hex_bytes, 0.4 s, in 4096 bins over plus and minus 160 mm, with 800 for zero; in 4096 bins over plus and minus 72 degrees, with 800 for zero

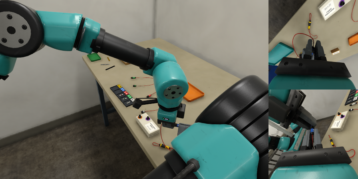R 143 466 397, -94 1 33, 29 52 81, 9. L 101 448 418, 8 98 16, 33 -18 93, 11. Camera 600, -2 59 81, 100 4 0

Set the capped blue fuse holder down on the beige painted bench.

82C79A80A80E7FED0EFFE800800800800800800FFF
